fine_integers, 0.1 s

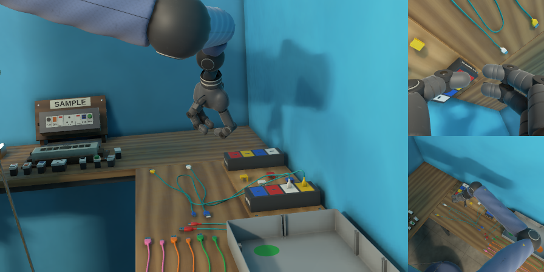R 748 63 149, 9 44 -89, -61 74 30, 16, tips 0 -20 159, 15 18 160, -15 19 160. Base. Camera 341 -1480 537, 23 94 -24, 97 -25 -6
74790,6297,14903,-8849,27049,5925,1575,0,-1982,15851,1517,1826,15990,-1517,1860,15972,0,0,0

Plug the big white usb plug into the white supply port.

73248,11055,13931,-12769,26198,3810,1566,0,-1985,15850,1517,1821,15998,-1517,1938,15980,7,6,4
